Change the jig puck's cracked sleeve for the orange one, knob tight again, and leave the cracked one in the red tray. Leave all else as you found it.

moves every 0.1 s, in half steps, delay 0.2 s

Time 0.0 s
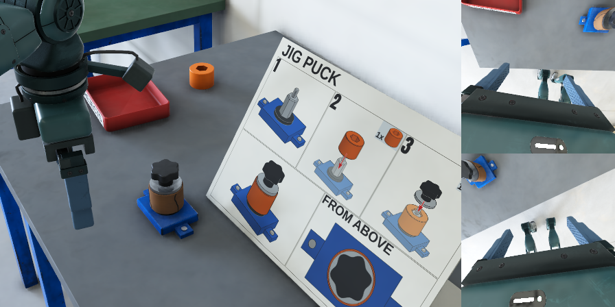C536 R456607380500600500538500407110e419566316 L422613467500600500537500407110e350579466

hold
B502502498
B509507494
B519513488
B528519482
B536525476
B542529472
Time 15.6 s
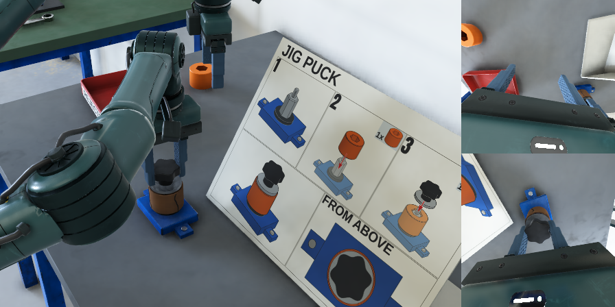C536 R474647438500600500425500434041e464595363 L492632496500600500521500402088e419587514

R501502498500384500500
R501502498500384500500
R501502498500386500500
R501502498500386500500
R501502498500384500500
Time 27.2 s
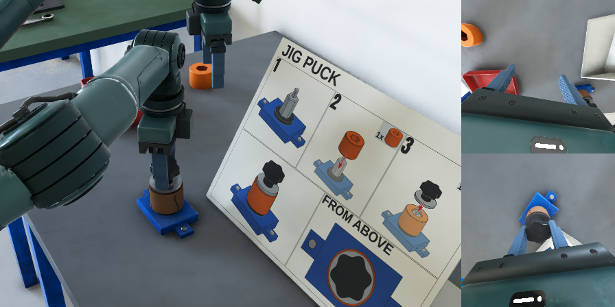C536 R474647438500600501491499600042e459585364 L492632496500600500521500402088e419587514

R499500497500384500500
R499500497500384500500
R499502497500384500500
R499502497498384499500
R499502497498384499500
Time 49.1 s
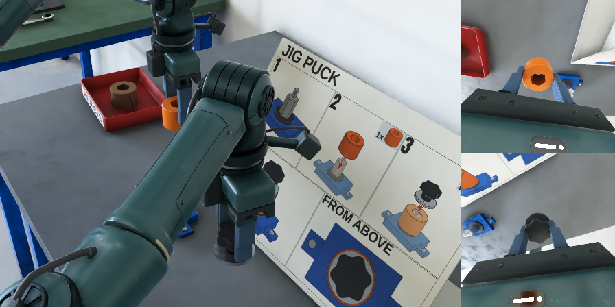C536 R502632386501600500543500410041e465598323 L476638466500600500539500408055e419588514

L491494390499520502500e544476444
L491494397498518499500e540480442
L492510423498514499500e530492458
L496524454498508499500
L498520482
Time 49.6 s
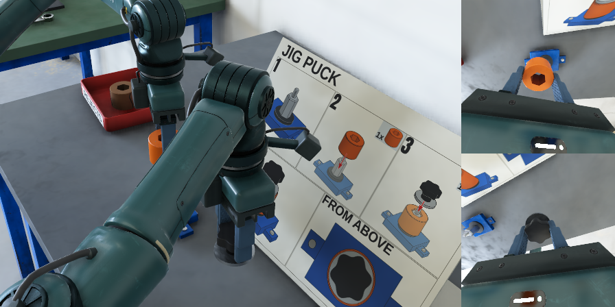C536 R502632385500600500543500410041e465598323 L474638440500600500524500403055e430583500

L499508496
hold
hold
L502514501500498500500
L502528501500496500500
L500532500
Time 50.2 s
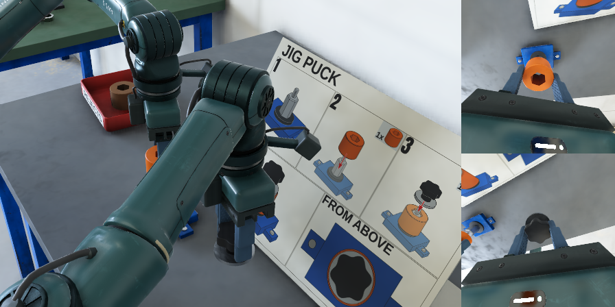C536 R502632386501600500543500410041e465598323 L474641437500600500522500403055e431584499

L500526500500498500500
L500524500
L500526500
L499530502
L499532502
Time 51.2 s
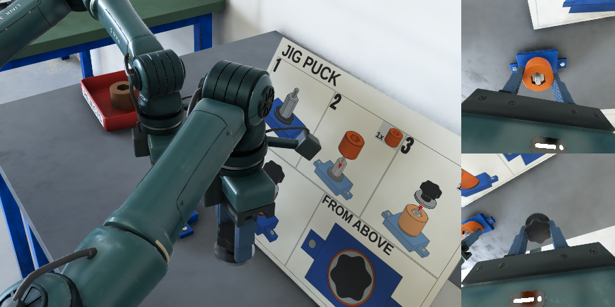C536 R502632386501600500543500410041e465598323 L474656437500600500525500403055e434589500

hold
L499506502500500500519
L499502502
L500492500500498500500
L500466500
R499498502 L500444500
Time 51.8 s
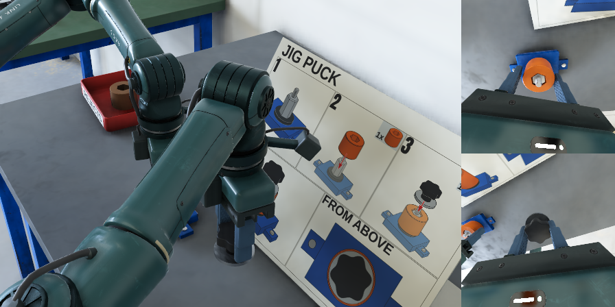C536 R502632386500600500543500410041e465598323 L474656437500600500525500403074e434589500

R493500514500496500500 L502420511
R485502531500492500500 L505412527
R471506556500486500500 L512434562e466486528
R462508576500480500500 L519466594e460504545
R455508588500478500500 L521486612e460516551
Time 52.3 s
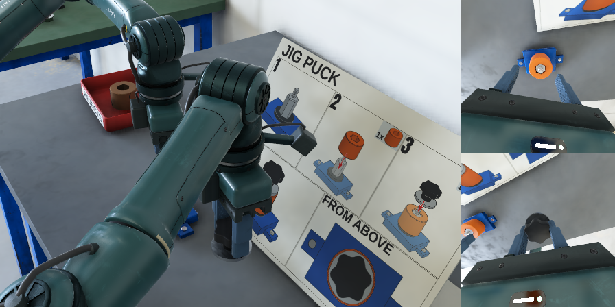C536 R499632390501600500546500411041e466597326 L475639441500600500525500403074e429584503

R453508589500478500500 L523490613
R453508589500476500500 L524490611
R454510590499476502500 L521490612
R454508592499476502500 L521490612
R452508591500476500500e493494576 L522490610e475512521
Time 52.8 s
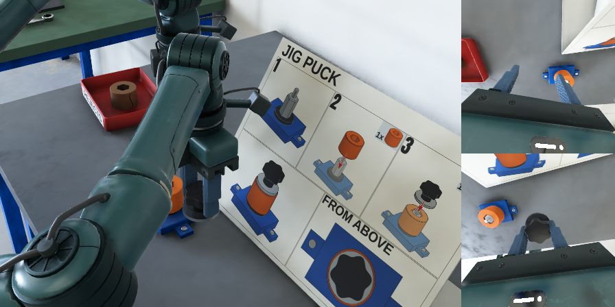C536 R487635412500600500564500423041e468597344 L480635470500600500525500403074e419590515

R453510589501478498500e489494577 L519490605e482506515
R457512584500480500500e486500574 L517488593
R469522561502484501500 L514494567
R484532532502490501500 L509498539
R495524509 L505498517
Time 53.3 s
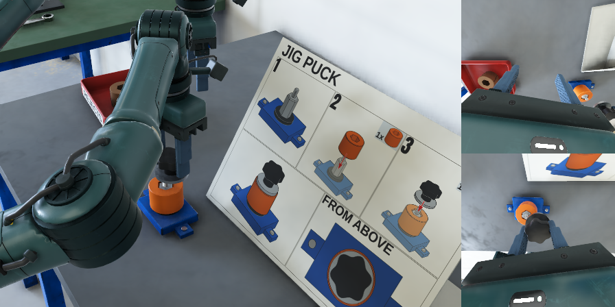C536 R475639437500600499578500438041e465597363 L486632498500600499525499403074e415592519

L501498504
R500498500
hold
R500500500
R499510502
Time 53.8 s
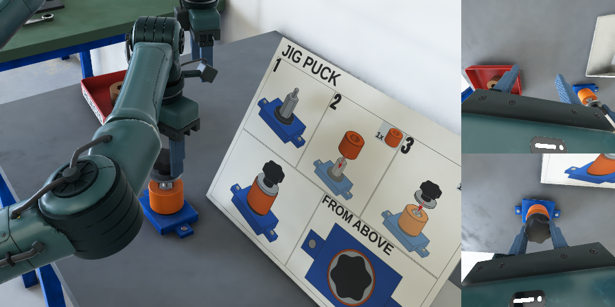C536 R474642438500600500579500439041e465599364 L486632500500600500525500403074e415592519

R499522502
R500526500
R501522498
R502516501
hold
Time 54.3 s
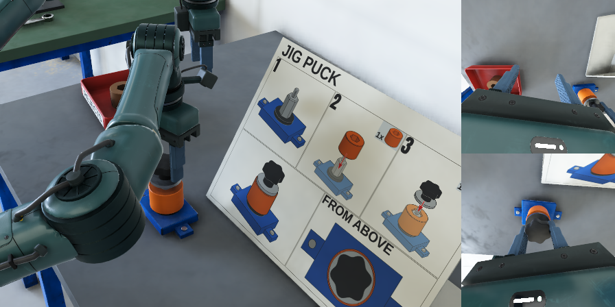C536 R474646438500600500579500439041e466601364 L486632500500600500525500403074e415592519

hold
hold
R502506501500504500500
R502506501500510500500
R502506501500528500500
R502506501500548500500
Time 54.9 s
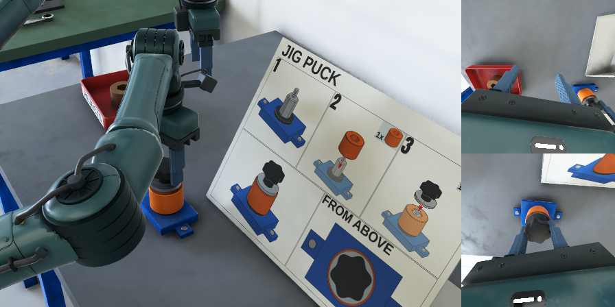C536 R474646438500600500578500438041e466601363 L486632500500600500525500403074e415592519

R502506501500576500500
R502506501500600500500
R502506501500614500500
R502506501500618500500e494480500
R502506501500618500500
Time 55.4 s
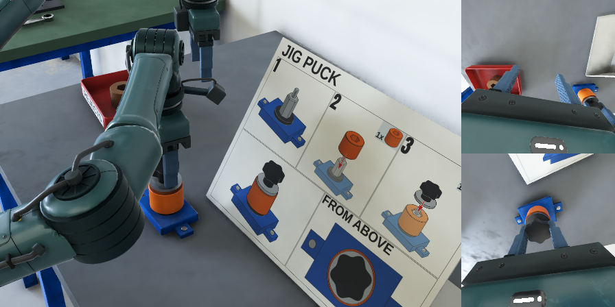C536 R474646438500600500528500404041e466599363 L486632500500600500525500403074e415592519

R502506501500618500500
R503506499500616500500
R503506499500616500500
R503506499500618500500
R503506499500618500500
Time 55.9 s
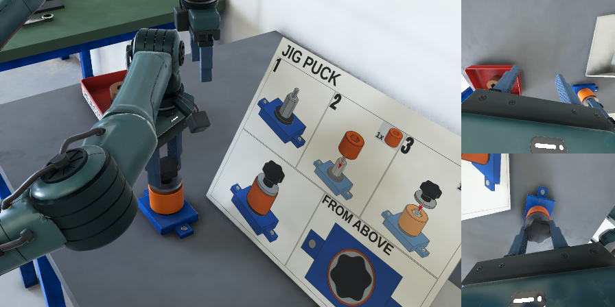C536 R474647438500600500431500428041e464594363 L486632500500600500525500403074e415592519

R503504499500616500500e489476502
R503504499500616500500
R503504499500618500500
R501504498500618500500
R501504498500618500500
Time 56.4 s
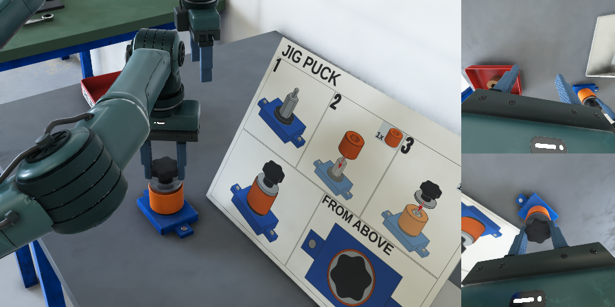C536 R474647438500600500403500524041e461588364 L486632500500600500525500403074e415593519

R501504498500616500500e483472506
R501504498500616500500
R500504500500618500500
R500504500500618500500
R500504500500616500500
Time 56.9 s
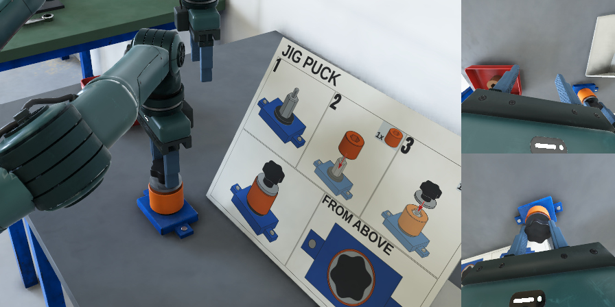C536 R474647438500600500482500598041e457582365 L486632500500600500525500403074e415593519

R500504500502616501500
R500502500502616501500e474472514
R500502500502616501500
R500502500500610500500
R502502501500570500500
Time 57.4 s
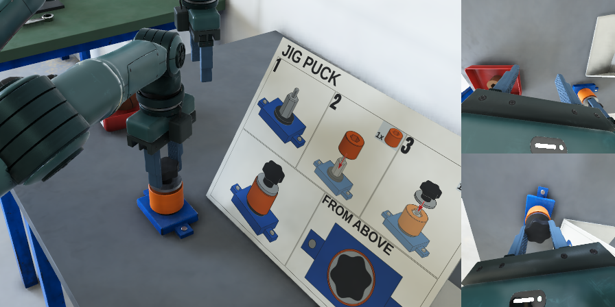C536 R474647438500600500569500572041e451575368 L486632500500600500525500403074e415593519

hold
R502502501500504500500
hold
hold
R500500500500500500500
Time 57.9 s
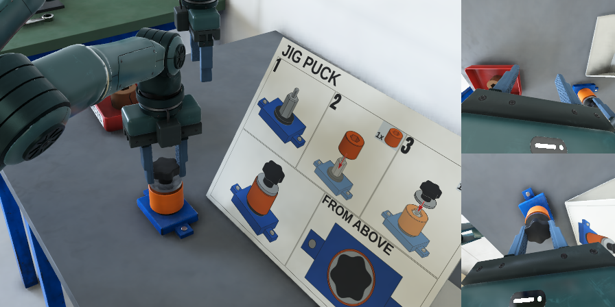C536 R474647438500600500593500538041e449573369 L486632500500600500525500403074e415593519

hold
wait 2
R502500501500496500512
R502502501500488500500
R502502501500468500500
R500502500500444500500
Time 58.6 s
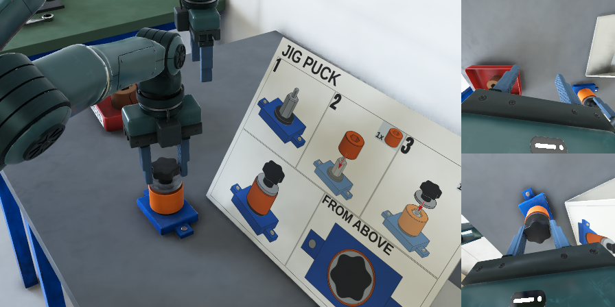C536 R474647438500600500591500541053e449574369 L486632500500600500525500403074e415593519

R500500500500418500500
R500500500500398500500
R500500500500388500500
R500500500500384500500
R500500500500384500500
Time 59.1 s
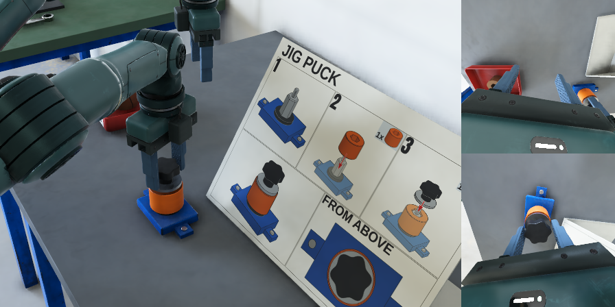C536 R474647438500600500528500596053e454579366 L486632500500600500525500403074e415593519

R500500500500386500500
R500500500500386500500
R500502500500384500500e515522495
R500502500500384500500
R500500500500386500500
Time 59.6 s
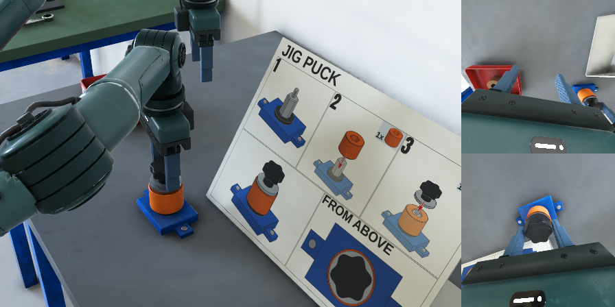C536 R474647438500600500439500579053e459586364 L486632500500600500525500403074e415593519

R500500500500386500500
R500500500500384500500
R498500499500384500500
R500500500500384500500
R500500500500384500500e506514500
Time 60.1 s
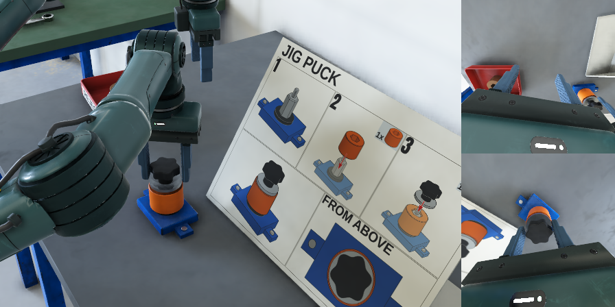C536 R474647438500600500401500487053e463592363 L486632500500600500525500403074e415593519

R500500500500386500500
R500500500500386500500
R500500500500384500500
R500500500500384500500
R500500500498384499500
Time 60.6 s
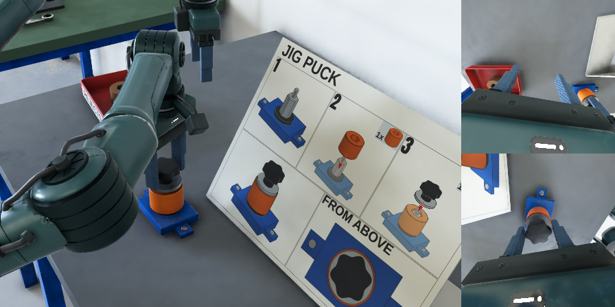C536 R474647438500600500471500404053e465597363 L486632500500600500525500403074e415593519

R500500500498386499500
R500502500500386500500
R500500500500384500500
R500500500500392500460
R499500502500434500460
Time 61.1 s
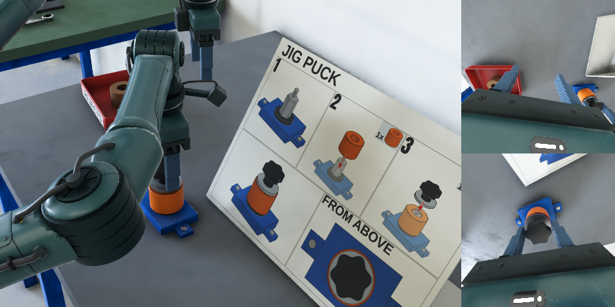C536 R474647438500600500560500420053e466601363 L486632500500600500525500403074e415593519

R500500500500484500460
R501500498498526499460e496486501
R501500498498556499490
R501500498500584500490
R501500498500604500490
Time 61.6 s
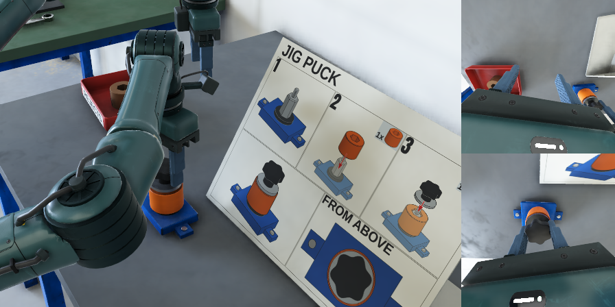C536 R474647438500600500562500422041e466601363 L486632500500600500525500403074e415593519

R501500498500614500500
R501500498500616500500
R501500498500616500500
R501500498500616500500
R500500500500616500500
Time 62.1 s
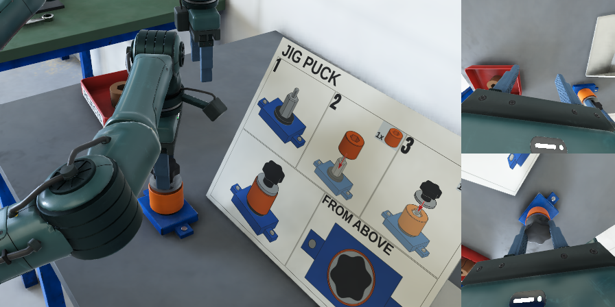C536 R474647438500600500475500403041e465597363 L486632500500600500525500403074e415593519

R500500500500616500500e491476501
R500500500500616500500
R502500501500616500500
R502500501500616500500
R502500501500616500500
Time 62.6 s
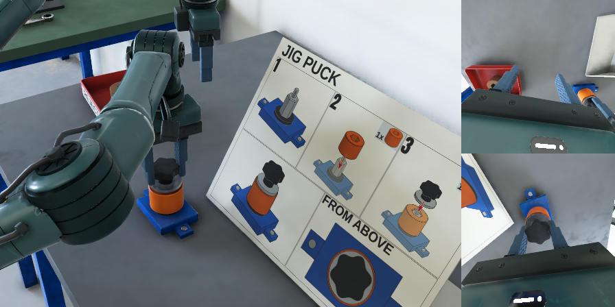C536 R474647438500600500404500473041e463592363 L486632500500600500525500403074e415593519

R502498501500616500500e487476502
R502498501500616500500
R502498501500616500500
R502498501500616500500
R502498501500614500500e481472506
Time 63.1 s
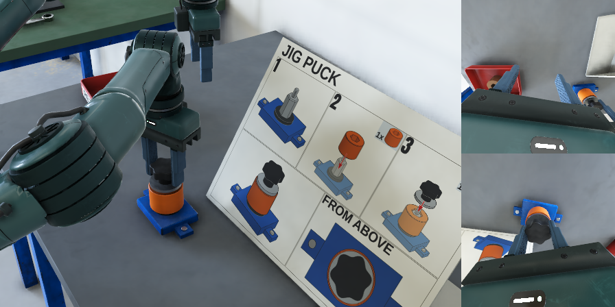C536 R474647438500600500436500577041e460587364 L486632500500600500525500403074e415593519

R502498501500614500500
R502498501501616498500
R502498501501616498500
R503498499500616500500
R503498499500616500500
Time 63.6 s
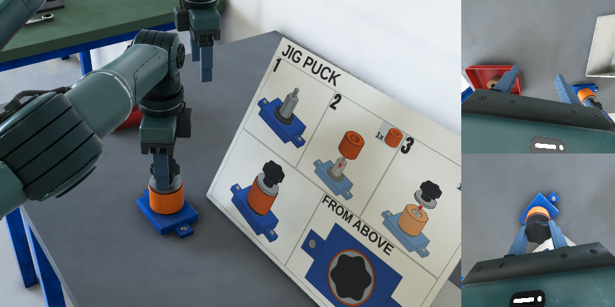C536 R474647438500600500524500597041e455580366 L486632500500600500525500403074e415593519

R503498499501616498500
R503498499501608498500e471472515
R503498499500568500500
R503498499500526500500
hold
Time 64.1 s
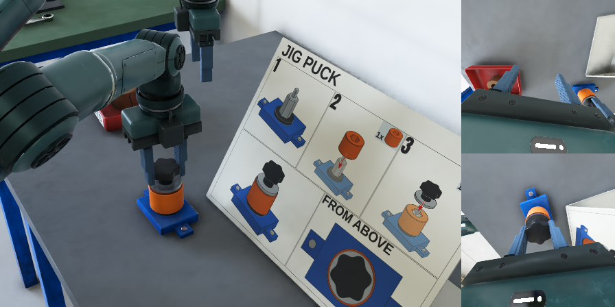C536 R474648438500600500592500540041e450574369 L486632500500600500525500403074e415593519

hold
R503498499501496498512
R503498499501490498500
R503498499500468500500
R498500499500444500500
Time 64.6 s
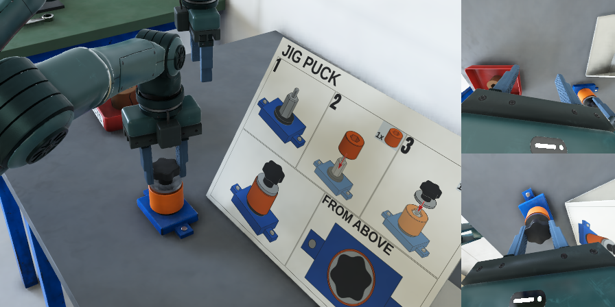C536 R474647438501600500592499540052e449574369 L486632500500600500525500403074e415593519

R500500500500416500500
R500500500498396499500
R500502500500386500500
R500502500500386500500
R500500500500386500500
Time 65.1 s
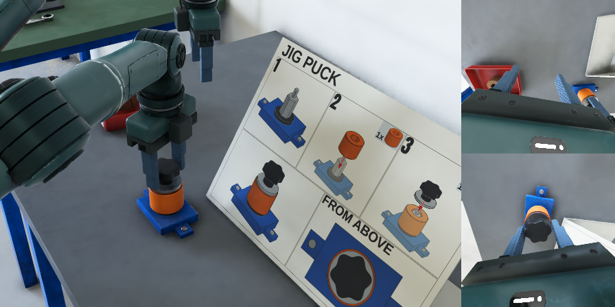C536 R474647438500600500538500593053e455579366 L486632500500600500525500403074e415593519

R500500500500386500500
R500500500500384500500e515520495
R500500500500384500500
R500500500500384500500
R500502500500384500500
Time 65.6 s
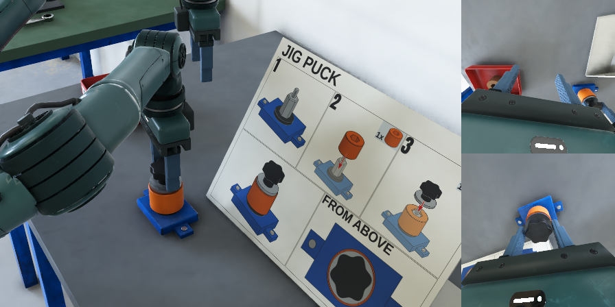C536 R474647438500600500439500579053e459586364 L486632500500600500525500403074e415593519

R500502500500386500500
R500500500500386500500
R500500500500384500500
R500500500500384500500
R500500500500386500500e506514500
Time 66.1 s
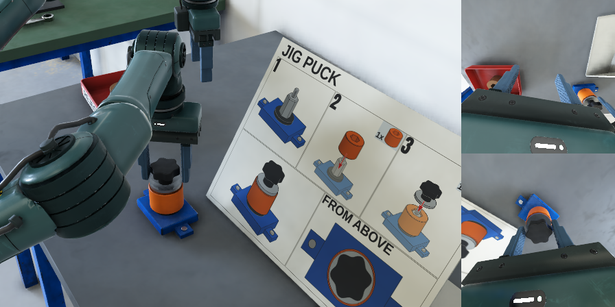C536 R474647438500600500403500476053e463592363 L486632500500600500525500403074e415593519

R500500500500386500500
R498500499500384500500
R500502500500384500500
R500500500500384500500
R500500500500384500500
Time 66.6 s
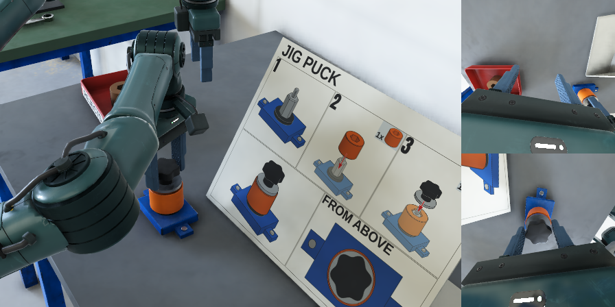C536 R474647438500600500461500408053e465597363 L486632500500600500525500403074e415593519

R500500500500384500500
R500502500500386500500
R500500500498386499500
R500500500498392499460e501506503
R499500502500434500460
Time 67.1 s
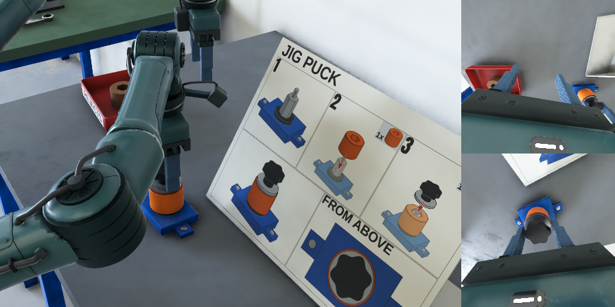C536 R474647438500600500560500420053e466602363 L486632500500600500525500403074e415593519

R500500500500484500460
R501500498500526500460
R501500498500556500490
R501500498500584500490
R501500498500606500490
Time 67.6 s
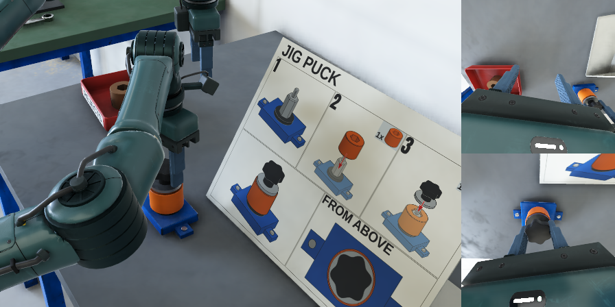C536 R474647438500600500568500427041e466601363 L486632500500600500525500403074e415593519

R501500498500616500500
R501500498500618500500
R501500498500616500500e492478497
R501500498500616500500
R500500500500616500500
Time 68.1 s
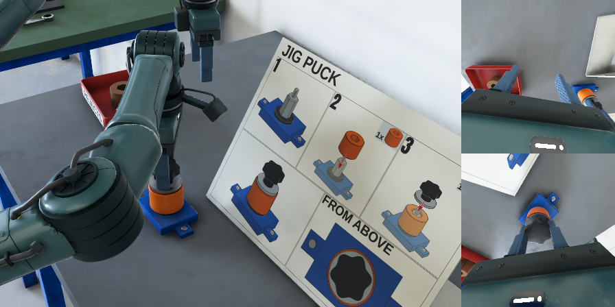C536 R474647438500600500475500403041e465598363 L486632500500600500525500403074e415593519

R500500500500616500500
R500500500500616500500
R502500501500616500500
R502500501500616500500e489476500
R502500501500614500500
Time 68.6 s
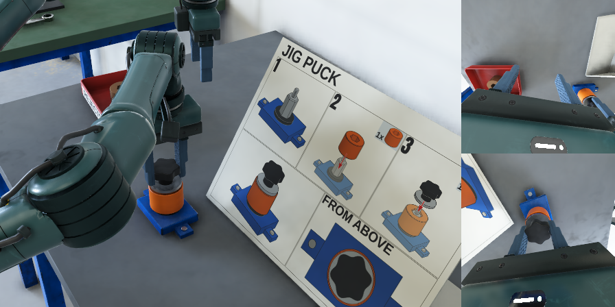C536 R474647438500600500404500473041e463593363 L486632500500600500525500403074e415593519

R502500501500614500500
R502500501500616500500
R502500501500616500500
R502500501500616500500
R502500501500616500500e481470506
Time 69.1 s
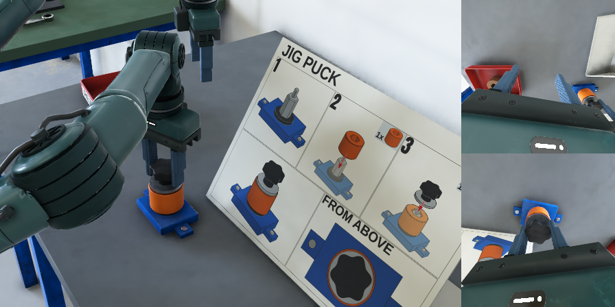C536 R474647438500600500436500577041e461587364 L486632500500600500525500403074e415593519

R504500501500616500500
R504498501500616500500
R504498499500616500500
R503498499500616500500
R503498499500616500500
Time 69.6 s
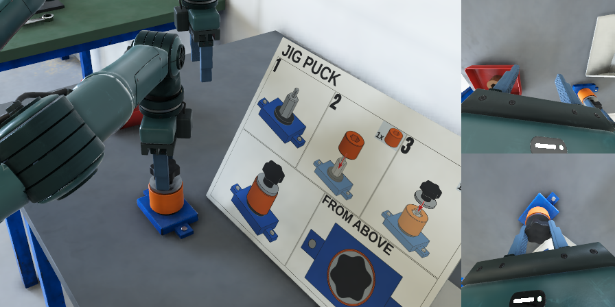C536 R474648438500600500524500597041e456581366 L486632500500600500525500403074e415593519

R503498499500616500500
R503498499500608500500
R503498499500570500500
hold
hold
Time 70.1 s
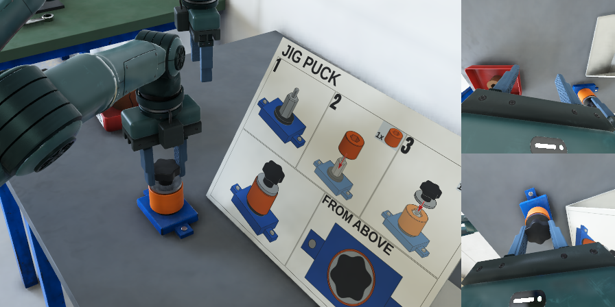C536 R474648438500600500592500538041e451575368 L486632500500600500525500403074e415593519

R503498499
R503498499500500500512
R503498499500496500500
R503498499500490500500
R500500500500468500500
R500500500500444500500
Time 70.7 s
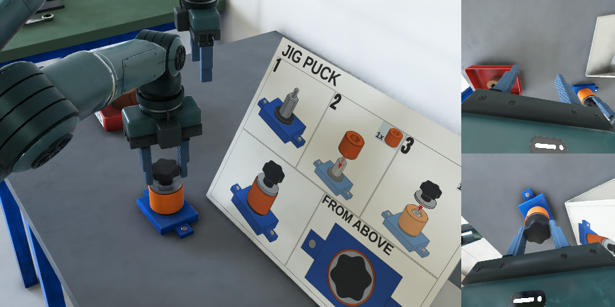C536 R474647438500600500591500540053e451575368 L486632500500600500525500403074e415593519

R500500500500416500500e514514492
R500500500500396500500
R498500499500388500500
R500502500500386500500
R500502500500384500500
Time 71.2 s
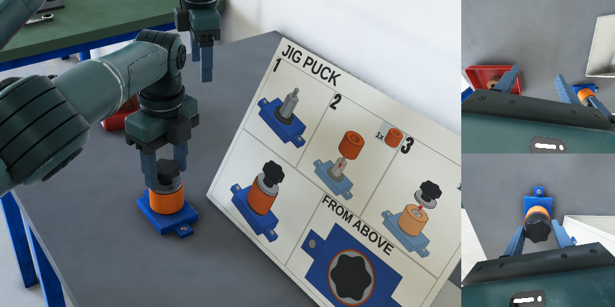C536 R474647438500600500547500588053e455580366 L486632500500600500525500403074e415593519

R500500500500384500500
R500500500500384500500
R500500500500386500500
R500500500500386500500
R500500500500384500500e510518495
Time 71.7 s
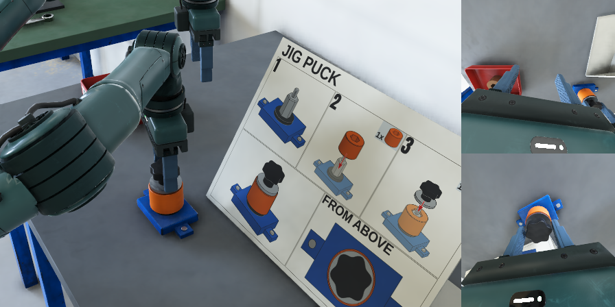C536 R474647438500600500447500585053e460587364 L486632500500600500525500403074e415593519

R500502500500384500500
R500502500500384500500
R500500500500386500500
R500500500500386500500
R498500499500384500500
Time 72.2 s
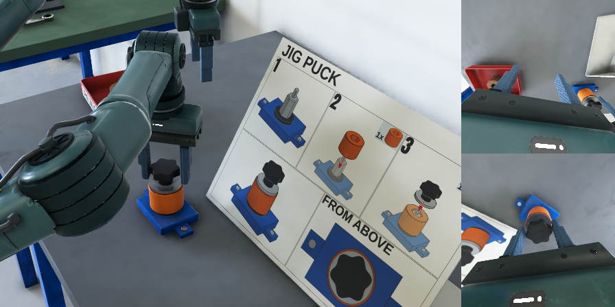C536 R474648438500600500400500497053e463593363 L486632500500600500525500403074e415593519

R500500500500384500500
R500500500500386500500
R500500500500386500500e504512501
R500502500499384502500
R500500500500384500500
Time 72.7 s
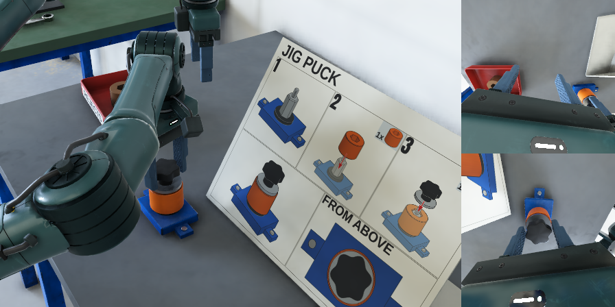C536 R474647438500600500452500412053e465598363 L486632500500600500525500403074e415593519

R500500500500384500500
R500500500500384500500
R500500500500384500500
R500502500500394500460
R500500500500436500460
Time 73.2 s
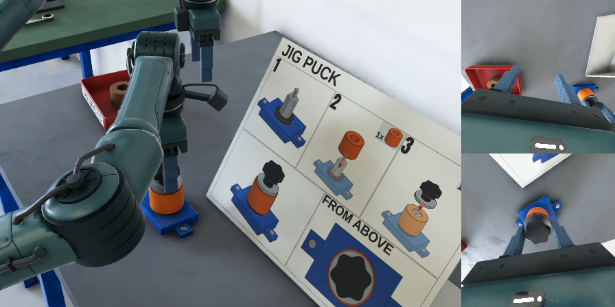C536 R474647438500600500552500415053e466602363 L486632500500600500525500403074e415593519

R500500500498484499460
R503500499498526499460
R503500499500554500490
R503500499498584499490e494480498
R503500499498606499490
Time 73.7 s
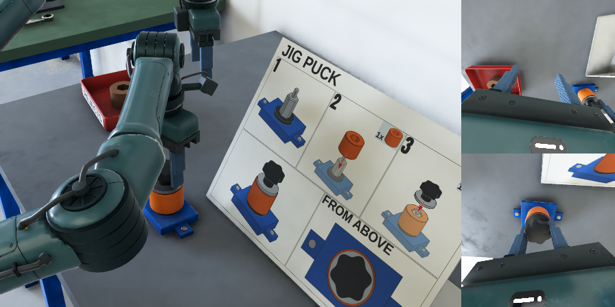C536 R474648438500600500573500431041e467603363 L486632500500600500525500403074e415593519

R503500499500616500500
R503500499498618499500
R503500499498618499500
R503500499498618499500
R503500499498618499500
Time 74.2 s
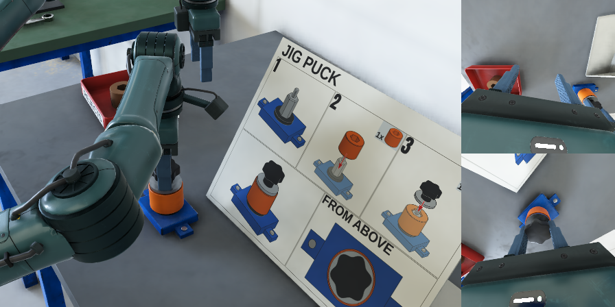C536 R474648438500600500476500403041e465598363 L486632500500600500525500403074e415593519

R503500499498618499500
R503500499500618500500
R503498499500618500500e489472502
R503498499500618500500
R503498499500618500500
